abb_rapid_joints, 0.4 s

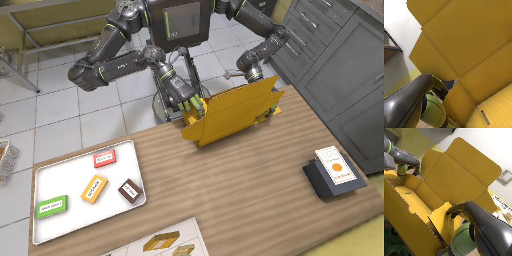R joints 73 49 -62 125 43 -69 52, 504 -108 904, 36 15 -92, 85 35 39, 82, tips 13 -2 125, 25 95 126, 6 95 125, -10 40 67, -22 39 60. L joints 66 42 -69 113 5 -71 73, 605 151 871, 62 1 -79, -79 -2 -62, 38, tips 14 9 124, 19 -35 106, 4 -55 125, -10 -40 66, -21 -39 60. Torso joints 248. Base. Camera 840 -239 1447, -43 17 -89, 35 94 1
T_ROB_R: MoveAbsJ [72.7,48.7,-61.7,125.1,43.3,-69.5,51.7], vmax, fine, tool0;
T_ROB_R: g_MoveTo 82.1;
T_ROB_R: Set_thumb [13.2,-1.9,124.5];
T_ROB_R: Set_index [24.9,95.1,126.2];
T_ROB_R: Set_middle [6.0,95.4,125.0];
T_ROB_R: Set_ring [-9.9,40.2,66.6];
T_ROB_R: Set_little [-21.6,39.4,59.7];
T_ROB_L: MoveAbsJ [65.9,42.2,-69.3,112.7,5.0,-71.1,73.4], vmax, fine, tool0;
T_ROB_L: g_MoveTo 38.3;
T_ROB_L: Set_thumb [13.5,8.5,124.0];
T_ROB_L: Set_index [18.5,-34.9,105.9];
T_ROB_L: Set_middle [4.2,-54.7,124.8];
T_ROB_L: Set_ring [-9.8,-39.8,66.3];
T_ROB_L: Set_little [-21.2,-39.1,59.9];
Set_torso [248.1];
Set_base [0.0,0.0,0.0];

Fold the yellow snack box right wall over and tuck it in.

T_ROB_R: MoveAbsJ [80.6,42.3,-65.5,112.4,60.4,-78.0,43.3], vmax, fine, tool0;
T_ROB_R: g_MoveTo 78.7;
T_ROB_R: Set_thumb [14.2,1.1,124.5];
T_ROB_R: Set_index [24.2,95.0,126.0];
T_ROB_R: Set_middle [6.0,95.6,125.0];
T_ROB_R: Set_ring [-10.0,40.1,66.1];
T_ROB_R: Set_little [-21.4,39.5,59.7];
T_ROB_L: MoveAbsJ [64.0,42.0,-70.3,111.7,1.0,-69.7,75.2], vmax, fine, tool0;
T_ROB_L: g_MoveTo 40.4;
T_ROB_L: Set_thumb [15.9,12.0,123.3];
T_ROB_L: Set_index [17.8,-32.5,103.5];
T_ROB_L: Set_middle [4.2,-54.5,124.6];
T_ROB_L: Set_ring [-9.7,-40.0,67.1];
T_ROB_L: Set_little [-20.9,-39.1,59.7];
Set_torso [246.8];
